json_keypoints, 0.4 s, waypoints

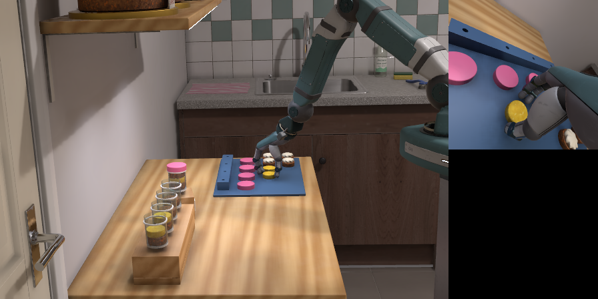R 296 -515 28, 0 0 -100, 40 -92 0, 49, tips 15 15 124, 21 78 125, 4 79 125. Base. Camera 1238 1236 643, -40 -88 -26, -91 42 -3
{"arm": {"points": [296.6, -514.7, 148.3, 282.7, -483.1, 28.3, 310.0, -546.4, 28.3], "thumb": [15.5, 14.8, 124.3], "index": [21.2, 78.3, 125.1], "middle": [4.4, 79.3, 125.3]}, "base": [0.0, 0.0, 0.000]}

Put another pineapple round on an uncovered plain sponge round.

{"arm": {"points": [296.7, -514.5, 144.1, 282.7, -483.3, 24.0, 310.1, -546.5, 24.1], "thumb": [15.6, 14.4, 124.3], "index": [21.3, 78.6, 125.1], "middle": [4.3, 79.1, 125.3]}, "base": [0.6, 0.0, 0.000]}
